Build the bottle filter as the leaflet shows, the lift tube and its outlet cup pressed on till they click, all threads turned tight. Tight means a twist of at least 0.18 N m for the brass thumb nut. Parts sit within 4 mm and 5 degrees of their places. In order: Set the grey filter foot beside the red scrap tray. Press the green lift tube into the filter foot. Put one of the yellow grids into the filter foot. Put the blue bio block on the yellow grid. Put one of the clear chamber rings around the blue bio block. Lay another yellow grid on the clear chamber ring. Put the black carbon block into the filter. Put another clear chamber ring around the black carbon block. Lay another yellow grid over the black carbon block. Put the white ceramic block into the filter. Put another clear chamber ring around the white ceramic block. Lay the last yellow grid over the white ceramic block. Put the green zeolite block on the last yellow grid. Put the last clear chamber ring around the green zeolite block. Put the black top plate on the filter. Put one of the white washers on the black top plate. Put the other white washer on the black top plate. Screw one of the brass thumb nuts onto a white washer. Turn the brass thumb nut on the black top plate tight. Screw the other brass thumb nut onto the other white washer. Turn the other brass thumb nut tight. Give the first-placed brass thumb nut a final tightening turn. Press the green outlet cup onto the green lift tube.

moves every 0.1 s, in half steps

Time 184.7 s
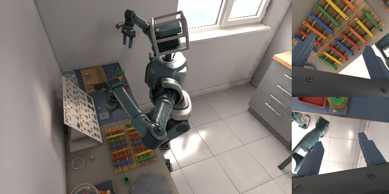C544 R465661558485598488436499577060e504652616 L463689409499600501567499575083e509653355

L471500389497520499500
L471500387498518501500
L469502388498518501500
L463508390497518499500
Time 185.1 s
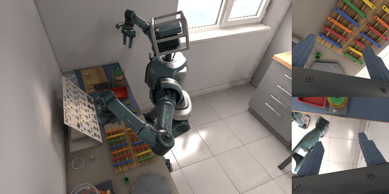C544 R465661558485598488436499577060e504652616 L457689387499600501576500565083e517660352

L455516397499518498500
L441532416500516500500
L427548434498512501500
L417560457498510501500e452482510
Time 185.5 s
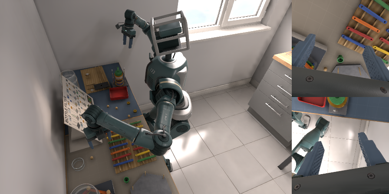C544 R465661558485598488436499577060e504652616 L444696371500600501582500557083e515661353

L414566473498506501500e441478514
L412570483498504501500e434480519
L411574486498504501500
L411572486498506501500
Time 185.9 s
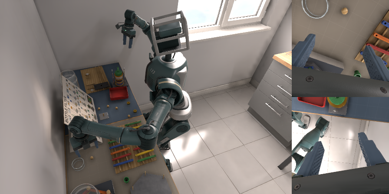C544 R465661558485598488436499577060e504652616 L426710368500600501584500554083e502657357

L412572485
L420570486499504503500
L429566489499504503500
L454554492
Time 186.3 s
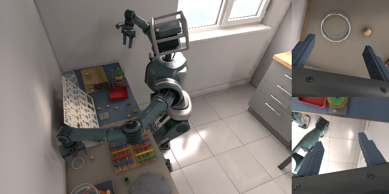C544 R465661558485598488436499577060e503652616 L410724366500600501586500551083e486659364

L476538494
L492520497
L497506499500500500500
hold
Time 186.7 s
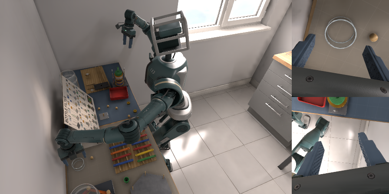C544 R465661558485598488436499577060e503652616 L409728365500600500586500551083e483661366

hold
L500510500
L498520501
L499536503
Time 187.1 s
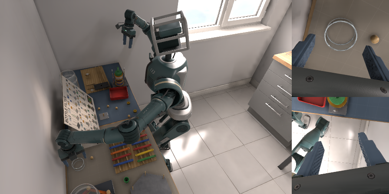C544 R465661558485598488436499577060e503652616 L409730365500600500586500551083e483662366

L499548503
L500552500
L500548500
L500536500
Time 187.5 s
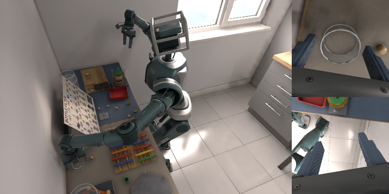C544 R465661558485598488436499577060e503652616 L409741366500600500586500551083e481666367

L500524500
L500512500
hold
hold
L500500500500500500477
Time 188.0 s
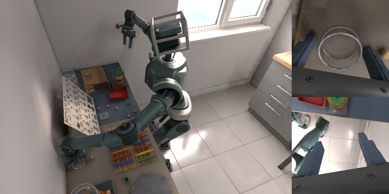C544 R465661558485598488436499577060e503652616 L409743366500600500586500551083e481667367

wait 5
L500500500500500500494
hold
hold
hold
hold
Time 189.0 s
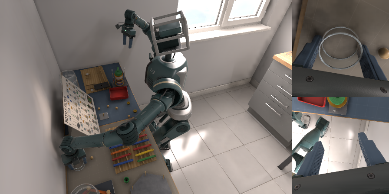C544 R465661558485598488436499577060e503652616 L409743366500600500586500551064e481667367

L500486500e501488502
L500470500
L498444501
L501422502
